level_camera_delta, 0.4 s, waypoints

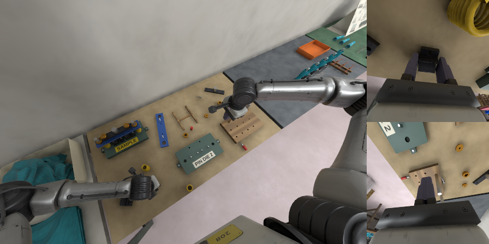R 212 505 294, 0 100 0, -41 0 91, 0. L -155 677 -6, 0 100 0, 79 0 61, 42. Base. Head -24 62. Camera 700, 0 89 46, 100 0 0

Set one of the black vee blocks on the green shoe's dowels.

L500496500500501500458 B500500500
